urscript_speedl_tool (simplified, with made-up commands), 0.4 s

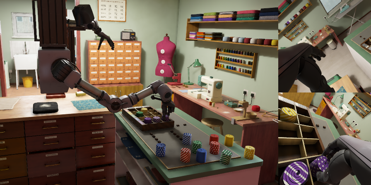R 194 567 1640, 0 100 0, 37 0 93, 36, tips 15 21 124, 23 72 126, 5 71 125, -12 43 56, -28 39 51. L -264 167 2122, 0 100 0, -94 0 -34, 96, tips 15 12 123, 26 -105 124, 5 -106 125, -16 -106 122, -40 -102 103. Base. Camera 1545, 1 24 97, 100 -3 0

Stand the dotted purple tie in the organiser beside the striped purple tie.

right: speedl(in_tool([0.001, 0.000, 0.007, 0.00, 0.00, 0.00]), a=5)
right: rq_move(154)
right: set_thumb([-0.003, -0.032, 0.006])
right: set_index([0.001, 0.017, 0.003])
right: set_middle([0.000, 0.016, 0.004])
right: set_ring([0.000, 0.000, 0.000])
right: set_little([-0.001, 0.001, -0.002])
left: speedl(in_tool([0.000, 0.000, 0.000, 0.00, 0.00, 0.00]), a=5)
left: rq_move(0)
left: set_thumb([0.000, 0.000, 0.000])
left: set_index([0.000, 0.000, 0.000])
left: set_middle([0.000, 0.000, 0.000])
left: set_ring([0.000, 0.000, 0.000])
left: set_little([0.000, 0.000, 0.000])
set_base([0.000, 0.000, 0.000])
